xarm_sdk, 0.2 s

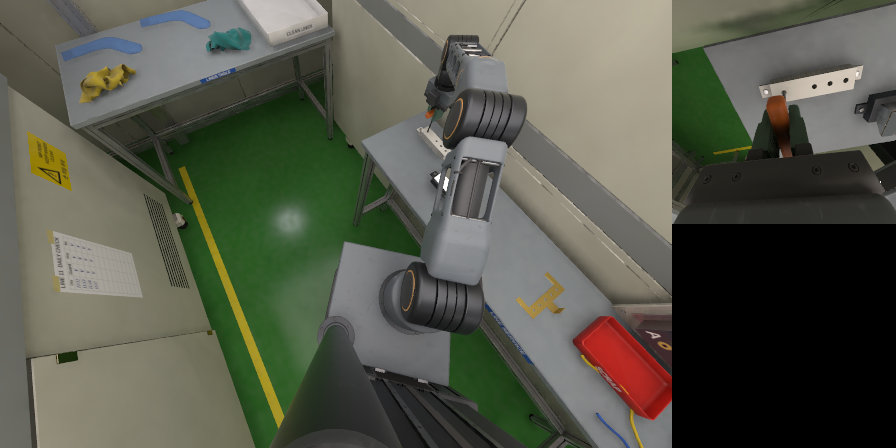R 668 -11 102, -1 -8 -100, -73 -68 7, 15. Base. Camera -5 178 667, 35 8 -93, 22 -98 0
arm.set_servo_cartesian([667.9, -11.3, 101.8, 176.2, -3.0, -47.1])
arm.set_gripper_position(137)
base.move(0.0, 0.0, 0.0)

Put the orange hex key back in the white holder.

arm.set_servo_cartesian([668.0, -9.8, 97.1, 175.4, -3.8, -47.1])
arm.set_gripper_position(0)
